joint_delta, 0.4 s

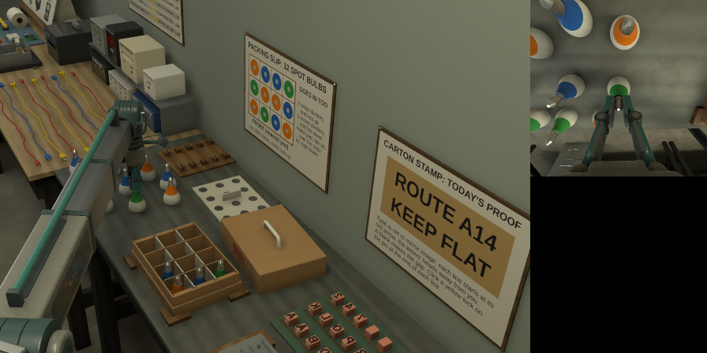R joints -16 91 189 187 0 -91 56, 851 236 899, 0 0 -100, -64 -77 0, 12. Torso joints 627. Base. Camera -489 -583 1868, 81 26 -52, 32 -95 2

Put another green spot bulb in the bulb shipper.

R503548496496500452497488 B500500500
